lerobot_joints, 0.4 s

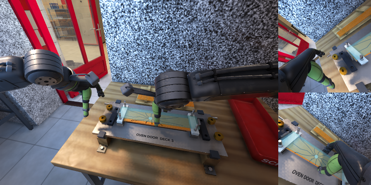R joints 118 19 -98 119 77 -85 101, 408 4 103, 0 1 -100, 100 0 0, 51, tips 15 12 125, 24 79 125, 6 79 125, -10 40 64, -21 39 58. L joints 142 68 -122 131 83 -73 62, 406 257 126, 0 0 -100, -100 0 0, 96, tips 15 12 123, 24 -106 124, 6 -107 125, -10 -40 66, -22 -39 59. Torso joints 296. Base. Camera 107 18 430, 79 15 -59, 18 -98 0
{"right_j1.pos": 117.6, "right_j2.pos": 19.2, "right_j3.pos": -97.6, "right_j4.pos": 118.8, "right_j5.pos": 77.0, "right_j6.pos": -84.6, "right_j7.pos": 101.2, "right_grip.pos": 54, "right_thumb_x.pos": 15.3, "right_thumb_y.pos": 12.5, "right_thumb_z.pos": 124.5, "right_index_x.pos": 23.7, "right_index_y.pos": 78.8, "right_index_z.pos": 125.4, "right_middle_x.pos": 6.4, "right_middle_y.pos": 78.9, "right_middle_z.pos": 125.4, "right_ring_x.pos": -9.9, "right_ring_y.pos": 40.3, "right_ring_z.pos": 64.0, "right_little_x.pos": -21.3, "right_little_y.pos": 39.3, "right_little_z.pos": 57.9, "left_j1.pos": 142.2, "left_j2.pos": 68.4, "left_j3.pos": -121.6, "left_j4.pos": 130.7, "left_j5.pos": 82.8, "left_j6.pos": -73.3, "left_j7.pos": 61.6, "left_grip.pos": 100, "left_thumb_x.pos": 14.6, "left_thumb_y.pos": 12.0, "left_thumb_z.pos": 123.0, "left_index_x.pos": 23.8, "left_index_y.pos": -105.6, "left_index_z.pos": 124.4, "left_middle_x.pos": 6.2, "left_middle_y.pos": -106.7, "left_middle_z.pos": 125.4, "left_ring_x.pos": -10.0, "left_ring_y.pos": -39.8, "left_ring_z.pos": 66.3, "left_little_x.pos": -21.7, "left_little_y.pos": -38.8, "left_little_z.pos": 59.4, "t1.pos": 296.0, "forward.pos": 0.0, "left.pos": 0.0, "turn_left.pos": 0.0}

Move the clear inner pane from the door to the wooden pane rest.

{"right_j1.pos": 118.5, "right_j2.pos": 19.3, "right_j3.pos": -96.4, "right_j4.pos": 118.0, "right_j5.pos": 78.5, "right_j6.pos": -85.2, "right_j7.pos": 100.0, "right_grip.pos": 37, "right_thumb_x.pos": 16.2, "right_thumb_y.pos": 33.2, "right_thumb_z.pos": 120.5, "right_index_x.pos": 22.7, "right_index_y.pos": 67.8, "right_index_z.pos": 123.5, "right_middle_x.pos": 6.4, "right_middle_y.pos": 67.0, "right_middle_z.pos": 122.5, "right_ring_x.pos": -9.8, "right_ring_y.pos": 40.1, "right_ring_z.pos": 59.8, "right_little_x.pos": -20.2, "right_little_y.pos": 40.3, "right_little_z.pos": 54.6, "left_j1.pos": 142.2, "left_j2.pos": 68.5, "left_j3.pos": -121.6, "left_j4.pos": 130.8, "left_j5.pos": 82.8, "left_j6.pos": -73.3, "left_j7.pos": 61.7, "left_grip.pos": 100, "left_thumb_x.pos": 14.5, "left_thumb_y.pos": 12.5, "left_thumb_z.pos": 123.3, "left_index_x.pos": 23.6, "left_index_y.pos": -105.0, "left_index_z.pos": 124.6, "left_middle_x.pos": 6.2, "left_middle_y.pos": -106.5, "left_middle_z.pos": 125.5, "left_ring_x.pos": -10.1, "left_ring_y.pos": -39.8, "left_ring_z.pos": 66.4, "left_little_x.pos": -21.4, "left_little_y.pos": -38.8, "left_little_z.pos": 59.3, "t1.pos": 296.0, "forward.pos": 0.0, "left.pos": 0.0, "turn_left.pos": 0.0}
